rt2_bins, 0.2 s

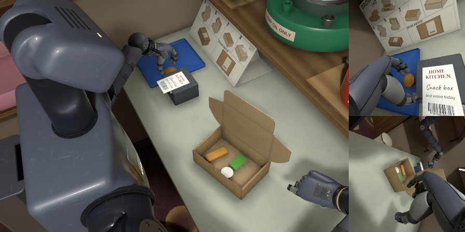R 523 -129 177, 24 36 -90, -66 74 12, 47, tips 15 5 124, 15 89 125, 6 44 74, -10 41 66, -22 39 60. L 376 592 104, 3 -1 -100, -85 -52 -2, 53, tips 15 -13 124, 23 -81 125, 6 -81 126, -10 -40 66, -21 -39 59. Base. Camera 124 -419 1064, 15 61 -78, 93 -35 -10

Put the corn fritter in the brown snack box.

0 128 128 128 128 128 128 132 128 128 128 128 128 128 128 128 128 128 128 128 128 128 128 133 157 126 124 130 155 113 128 128 128 128 128 128 128 128 128 128 128 128 128 128 128 128 128 128
